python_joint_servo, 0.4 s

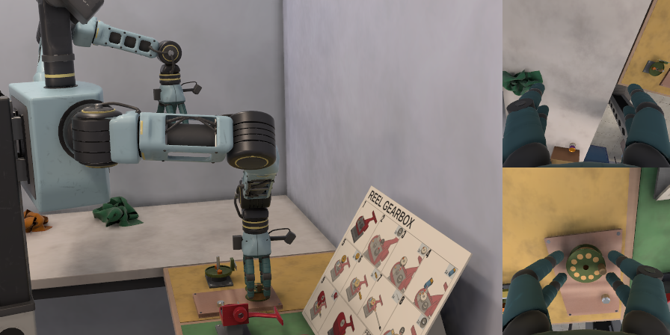R joints 89 23 -123 93 -93 57 1, 443 -90 38, 0 0 -100, -35 -94 0, 61, tips 19 -39 132, 19 38 131, -19 38 131, -19 -38 132. L joints -9 132 0 103 -50 72 -80, 426 410 330, 0 0 -100, 0 -100 0, 112, tips 19 66 131, 19 -66 131, -19 -66 131, -19 66 131. Torso joints 763. Base. Camera -215 -1522 679, 40 89 -22, 91 -42 -3
right.servo_j([1.550, 0.400, -2.148, 1.617, -1.623, 0.987, 0.019])
right.gripper.move(0.061)
right.move_thumb(0.019, -0.039, 0.132)
right.move_index(0.019, 0.038, 0.131)
right.move_middle(-0.019, 0.038, 0.131)
right.move_ring(-0.019, -0.038, 0.132)
left.servo_j([-0.164, 2.311, 0.002, 1.792, -0.871, 1.262, -1.399])
left.gripper.move(0.112)
left.move_thumb(0.019, 0.066, 0.131)
left.move_index(0.019, -0.066, 0.131)
left.move_middle(-0.019, -0.066, 0.131)
left.move_ring(-0.019, 0.066, 0.131)
torso.move(0.763)
base.move(0.000, 0.000, 0.000)

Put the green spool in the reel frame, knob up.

right.servo_j([1.527, 0.389, -2.154, 1.593, -1.636, 0.970, 0.019])
right.move_middle(-0.019, 0.039, 0.132)
